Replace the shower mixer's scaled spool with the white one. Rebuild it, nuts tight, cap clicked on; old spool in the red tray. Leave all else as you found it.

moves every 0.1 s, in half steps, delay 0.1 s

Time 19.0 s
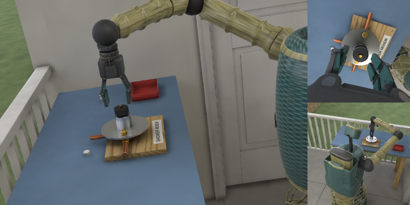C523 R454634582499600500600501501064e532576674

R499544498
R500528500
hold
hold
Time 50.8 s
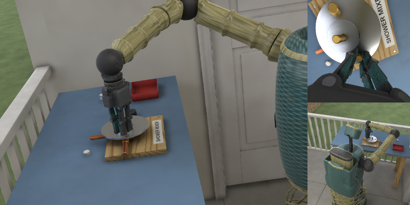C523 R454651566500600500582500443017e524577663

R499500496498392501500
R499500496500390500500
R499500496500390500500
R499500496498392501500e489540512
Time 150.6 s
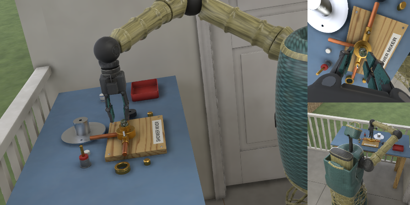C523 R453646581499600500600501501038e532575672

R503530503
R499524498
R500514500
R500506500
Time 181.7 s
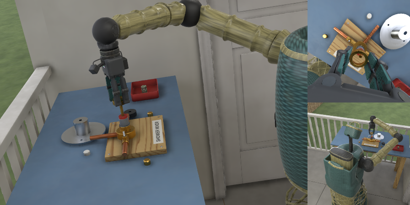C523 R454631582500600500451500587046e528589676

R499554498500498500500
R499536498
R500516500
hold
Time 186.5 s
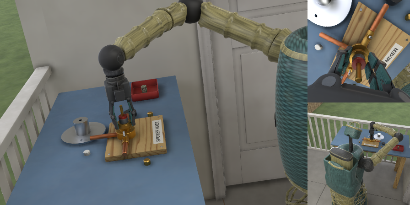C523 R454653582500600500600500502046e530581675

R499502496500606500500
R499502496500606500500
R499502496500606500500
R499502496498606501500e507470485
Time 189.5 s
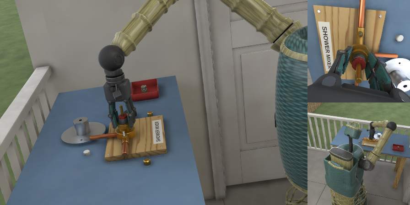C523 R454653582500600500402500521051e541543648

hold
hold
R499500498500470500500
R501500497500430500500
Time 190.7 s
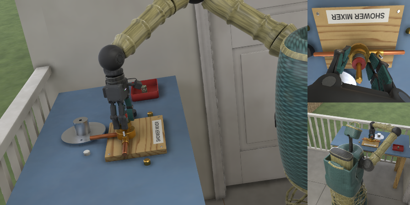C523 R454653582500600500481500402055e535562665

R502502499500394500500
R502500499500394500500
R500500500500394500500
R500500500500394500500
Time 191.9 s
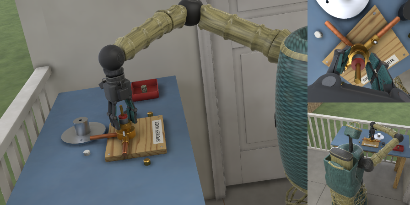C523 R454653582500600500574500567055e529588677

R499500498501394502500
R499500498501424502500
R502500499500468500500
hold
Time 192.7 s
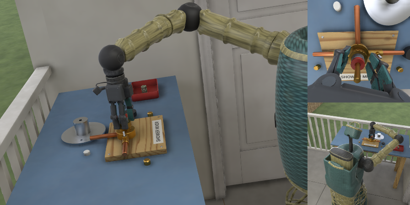C523 R454653582500600500529500596050e528592678

R501500502500500500490
R501500502500502500490
R501500502500532500490
R501500502500574500500
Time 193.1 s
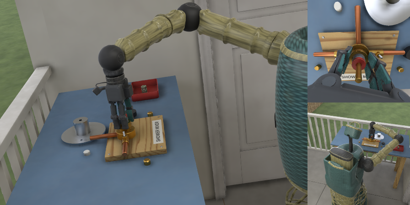C523 R454653582500600500532500595046e527592678

R501500502500600500500e505480496
R501500502500608500500
R501500502500608500500
R501500502500608500500
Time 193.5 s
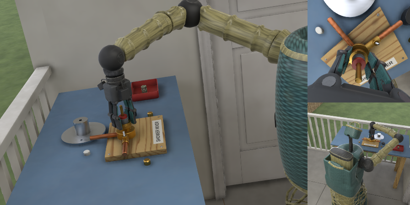C523 R454653582500600500591500542046e529586676

R501500502500608500500
R501500502500610500500
R501500502500610500500
R501500502500608500500
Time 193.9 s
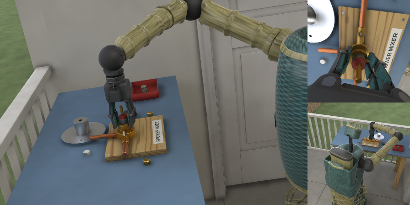C523 R454653582500600500593500463046e531578674

R501500502500608500500
R501500502500608500500e510468486
R500500500500608500500
R500500500498608501500
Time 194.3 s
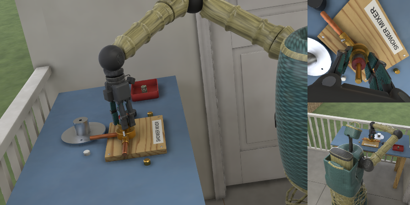C523 R454653582500600500539500408046e533571670

R500500500498610501500
R500500500500612500500
R500500500500612500500
R500500500498612501500
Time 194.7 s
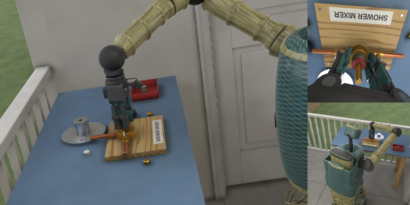C523 R454653582500600500469500405046e535564666

R500500500498612501500
R500500500498612501500
R500500500498612501500
R500500500500612500500
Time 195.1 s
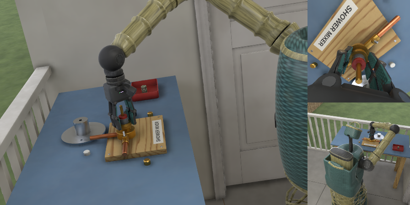C523 R454653582500600500409500459046e538554658

R500500500500612500500
R500500500500612500500
R501500497500604500500
R500500500500566500500
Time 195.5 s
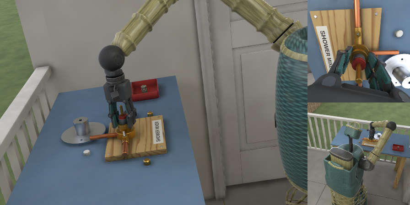C523 R454653582500600500412500548046e542541644

R500500500500524500500
hold
hold
R499500498500500500510
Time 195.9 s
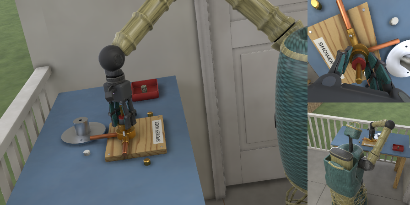C523 R454653582500600500418500557046e543539642

R499500498500500500508
hold
hold
R502498499500474500500
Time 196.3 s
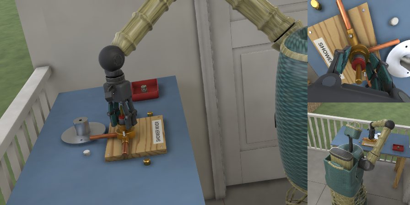C523 R454653582500600500418500558054e542539642

R502498499500430500500
R501500502500400500500
R499502503500390500500
R498500501500388500500
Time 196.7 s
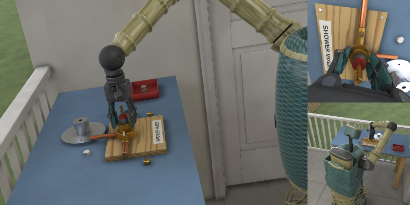C523 R454653582500600500400500496054e540548653

R500500500500388500500
R500500500501388502500
R500500500501388502500
R502500499500388500500
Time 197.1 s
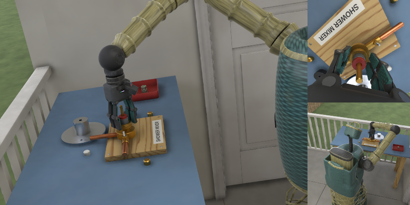C523 R454653582500600500436500423054e536558662

R500502500500388500500
R500502500500390500500
R500500500500392500500
R500500500500392500500
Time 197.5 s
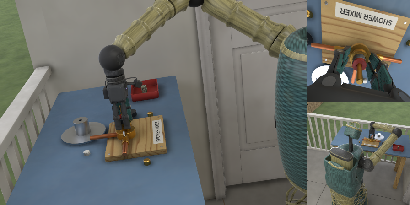C523 R454653582500600500513500401054e534568669

R500500500500394500500
R500500500500394500500
R499500498500394500500
R499502498500394500500
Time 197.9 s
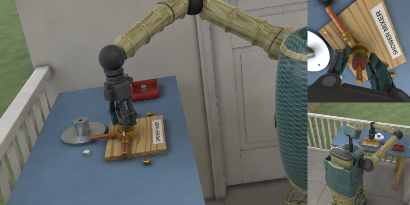C523 R454653582500600500580500440054e531577673

R500500500501394502500
R502500499500394500500
R502500499502392499500
R500500500500392500500
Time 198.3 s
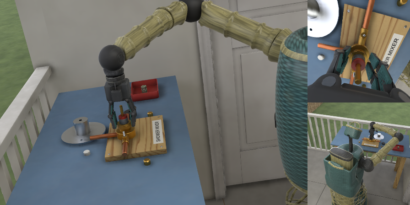C523 R454653582500600500600500506054e530582675

R500500500500394500500
R500500500500394500500
R499500498500394500500e490534508
R499502498501396502500
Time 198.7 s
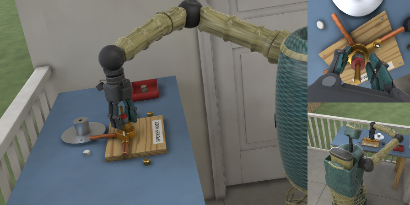C523 R454653582500600500566500576054e528588677

R500502500501428502500
hold
hold
hold
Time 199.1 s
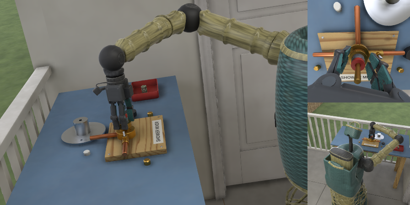C523 R454653582499600500529500596054e527593678

R500500500499500498460
R500498500500500500460
R500500500502500499460
R501500502502500499490
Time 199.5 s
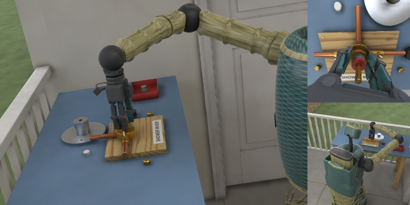C523 R454653582500600500529501596046e527593678

R501500502500502500490
R501500502500536500490
R501500502502578499500
R501500502502602499500
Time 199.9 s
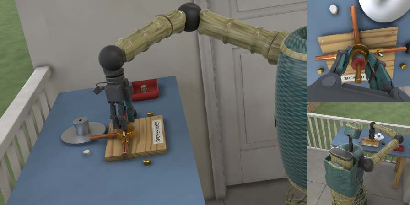C523 R454653582500600500554500584046e528591678

R501500502500608500500e506476494
R501500502500608500500
R501500502499608498500
R501500502499608498500
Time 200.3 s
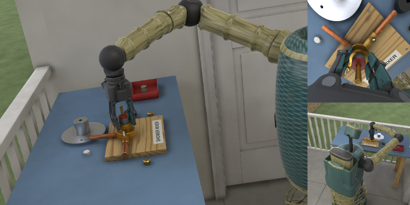C523 R454653582500600500595501530046e529586677

R500500500499608498500
R500500500499608498500
R500500500499608498500
R500500500499608498500
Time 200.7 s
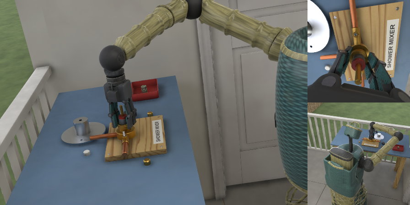C523 R454653582499600500583501444046e531577673

R498500501499608498500
R498500501499608498500e507468483
R498500501499608498500
R498500501499608498500
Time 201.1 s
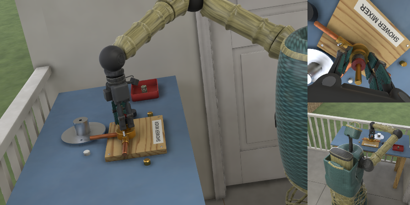C523 R454653582500600500518500402046e533569669

R498500501498610501500
R498500501498612501500
R500500500498614501500
R500500500500614500500
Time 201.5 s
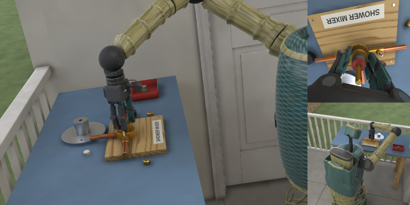C523 R454653582500600500440500420046e536560663

R500500500500612500500
R500500500500612500500
R500500500500612500500
R500500500500602500500
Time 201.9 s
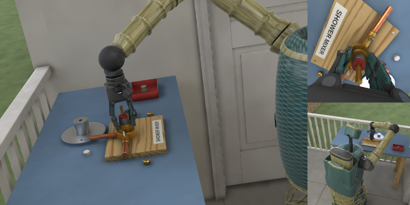C523 R454653582500600500400500491046e539549654

R500498500500562500500
hold
hold
R500498500502500499510
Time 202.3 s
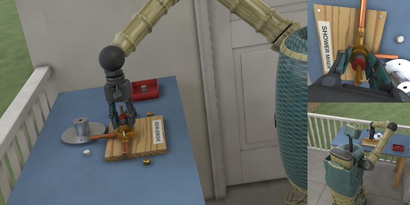C523 R454653582500600500402500519046e540546651

R500498500502500499508
hold
R500500500500470500500
R500500500500426500500
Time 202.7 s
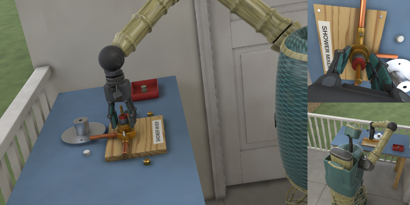C523 R454653582500600500401500511054e540546651

R501502502500398500500
R501502502500390500500
R500500500500388500500
R499500498498388501500
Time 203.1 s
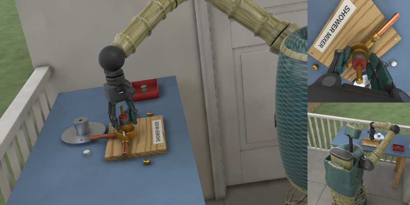C523 R454653582500600501423500436054e536557661

R500500500498388501500
R500500500500388500500
R500500500501390502500
R499502498500392500500
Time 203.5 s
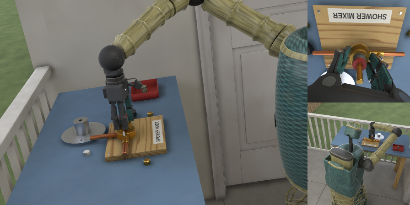C523 R454653582500600500485500401054e534565667

R502500499500392500500
R500500500500394500500
R500500500500394500500
R500500500500394500500
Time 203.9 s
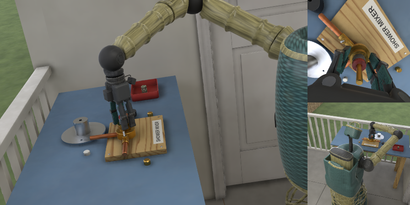C523 R454653582500600500568500427054e531575673

R500500500500394500500
R500500500501392502500
R500500500501392502500
R502502499500394500500e489540512
